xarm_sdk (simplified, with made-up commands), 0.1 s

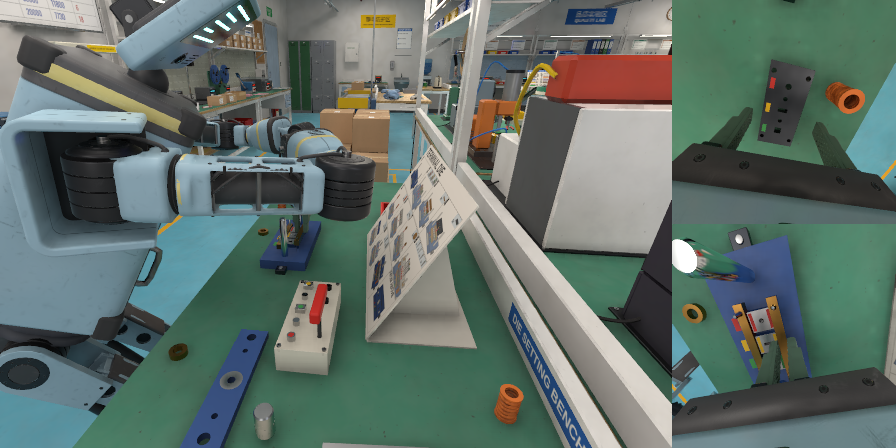R 419 -4 59, 0 1 -100, 87 -50 0, 11. L 513 259 41, 0 0 -100, -85 53 0, 84. Base. Camera 178 -802 449, 35 84 -42, 92 -39 0
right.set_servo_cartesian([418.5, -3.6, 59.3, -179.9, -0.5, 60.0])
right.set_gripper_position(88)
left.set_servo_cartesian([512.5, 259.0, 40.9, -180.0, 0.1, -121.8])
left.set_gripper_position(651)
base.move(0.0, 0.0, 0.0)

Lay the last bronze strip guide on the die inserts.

right.set_servo_cartesian([418.3, -4.5, 48.2, -180.0, -0.2, 59.9])
right.set_gripper_position(3)
left.set_servo_cartesian([512.4, 258.8, 41.0, -180.0, 0.1, -121.8])
